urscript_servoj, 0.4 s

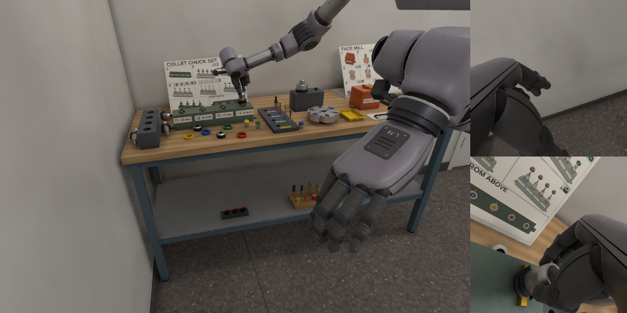R joints 1 46 62 13 -96 105, 240 -724 956, -21 7 -98, -58 -81 7, 24, tips 15 26 124, 22 64 126, 5 65 125, -12 43 56, -28 40 51. L joints 20 -3 102 -3 -85 -1, 569 255 1085, 0 0 -100, -100 0 0, 96, tips 15 12 123, 26 -105 124, 5 -106 125, -16 -106 122, -40 -102 103. Torso joints 635. Base. Camera 835 457 1357, -36 -79 -49, -90 44 -5
servoj([0.0230, 0.8056, 1.0887, 0.2286, -1.6683, 1.8409]) # right
rq_move(192) # right
set_thumb([0.015, 0.026, 0.124]) # right
set_index([0.022, 0.064, 0.126]) # right
set_middle([0.005, 0.065, 0.125]) # right
set_ring([-0.012, 0.043, 0.056]) # right
set_little([-0.028, 0.040, 0.051]) # right
servoj([0.3495, -0.0498, 1.7741, -0.0475, -1.4774, -0.0107]) # left
rq_move(0) # left
set_thumb([0.015, 0.012, 0.123]) # left
set_index([0.026, -0.105, 0.124]) # left
set_middle([0.005, -0.106, 0.125]) # left
set_ring([-0.016, -0.106, 0.122]) # left
set_little([-0.040, -0.102, 0.103]) # left
set_torso([0.635])
set_base([0.000, 0.000, 0.0000])

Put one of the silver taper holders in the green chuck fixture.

servoj([0.0460, 0.7851, 1.0421, 0.2017, -1.6394, 1.8304]) # right
rq_move(231) # right
set_thumb([0.019, 0.059, 0.111]) # right
set_index([0.020, 0.045, 0.119]) # right
set_middle([0.005, 0.050, 0.118]) # right
servoj([0.3498, -0.0506, 1.7733, -0.0481, -1.4767, -0.0106]) # left
